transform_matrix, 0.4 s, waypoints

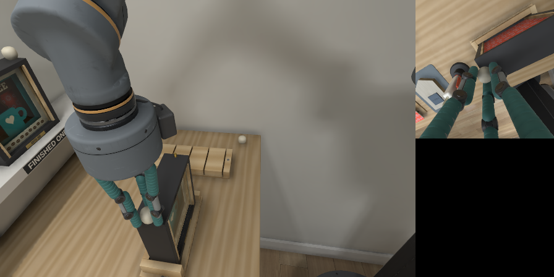R 616 -46 200, 0 0 -100, -1 -100 0, 24. Base. Camera 510 190 547, -1 -77 -64, -100 6 -5
matrix: 1.000 -0.009 -0.002 0.616 -0.009 -1.000 0.002 -0.046 -0.002 -0.002 -1.000 0.200; gripper: 0.024
base: 0.000 0.000 0.000

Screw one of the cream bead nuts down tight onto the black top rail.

matrix: 1.000 0.000 -0.002 0.616 0.000 -1.000 0.002 -0.046 -0.002 -0.002 -1.000 0.201; gripper: 0.035
